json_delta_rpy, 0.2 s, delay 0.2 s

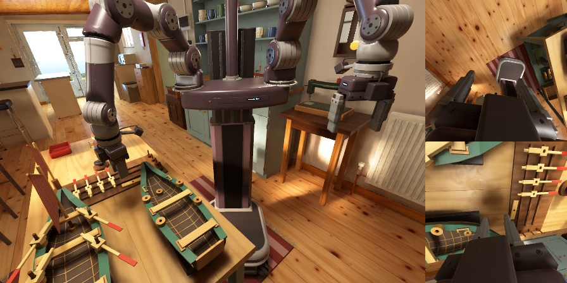R 354 -401 150, -17 -11 -98, -62 -76 20, 35. L 404 288 310, 0 0 -100, 0 -100 0, 94. Base. Camera 872 -42 519, -89 -7 -46, -4 100 -6

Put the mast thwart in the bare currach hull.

{"right": {"position": {"x": -32.0, "y": -11.0, "z": -30.3}, "rotation": {"roll": -0.9, "pitch": -0.7, "yaw": -5.3}}, "left": {"position": {"x": -0.2, "y": -0.3, "z": 0.1}}}
